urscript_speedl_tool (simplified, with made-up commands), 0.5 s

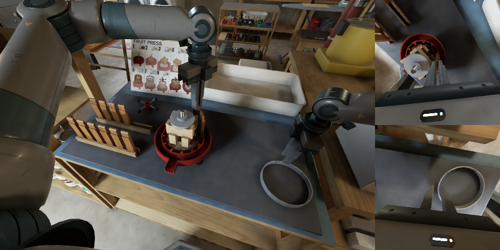R 379 523 331, 0 100 1, -29 1 -96, 24. L 34 372 461, 0 100 0, 74 0 67, 8. Base. Head 17 46. Camera 583, 0 72 69, 100 0 0

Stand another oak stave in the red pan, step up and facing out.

right: speedl(in_tool([0.000, 0.000, 0.000, 0.00, 0.00, 0.00]), a=5)
right: rq_move(208)
left: speedl(in_tool([0.001, 0.000, 0.020, 0.00, 0.00, 0.00]), a=5)
left: rq_move(255)
set_base([0.000, 0.000, 0.000])
set_head([0.00, 0.00])
